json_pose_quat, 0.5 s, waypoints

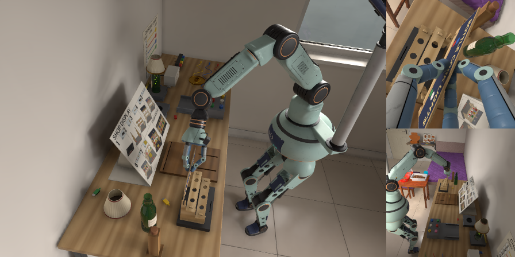R 603 272 229, 25 59 -77, 92 -38 1, 0, tips 0 -9 146, 4 4 146, -6 4 145. Base. Camera 793 870 971, -22 -72 -66, -97 22 9
{"arm": {"position": [0.603, 0.272, 0.229], "rotation": [0.186, -0.782, -0.523, -0.284], "gripper": 0.000, "thumb": [0.000, -0.009, 0.146], "index": [0.004, 0.004, 0.146], "middle": [-0.006, 0.004, 0.145]}, "base": [0.000, 0.000, 0.000]}

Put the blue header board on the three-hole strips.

{"arm": {"position": [0.606, 0.276, 0.226], "rotation": [0.186, -0.781, -0.523, -0.286], "gripper": 0.019, "thumb": [0.000, 0.011, 0.133], "index": [-0.018, -0.011, 0.126], "middle": [0.017, -0.010, 0.126]}}
